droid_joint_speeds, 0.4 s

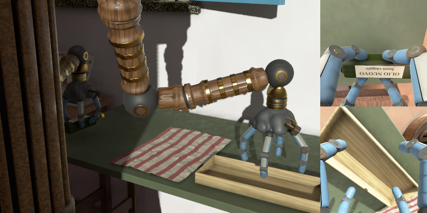R joints -30 28 88 108 -29 -107 -157, 464 -539 117, 0 0 -100, 0 100 0, 155, tips 0 -90 179, 84 0 179, 0 84 179, -84 0 179. L joints -23 3 29 108 -2 -110 32, 545 284 86, 0 1 -100, -78 -62 -1, 58, tips 0 40 175, 37 5 175, -5 -37 175, -38 -4 175. Torso joints 536. Base. Camera -720 -799 675, 83 46 -31, 48 -88 -1

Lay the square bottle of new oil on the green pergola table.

[0.00, 0.00, 0.00, 0.00, 0.00, 0.00, 0.00, 0.36, 0.000, 0.029, 0.000, -0.034, 0.000, 0.000, 0.000, -0.034, 0.000, 0.034, 0.000, 0.000, -0.15, 0.06, -0.21, -0.06, -0.02, 0.01, -0.35, 0.78, 0.000, -0.003, -0.001, -0.001, -0.003, -0.001, 0.005, -0.003, 0.003, 0.000, 0.006, 0.000, 0.000, 0.000, 0.000, 0.000]
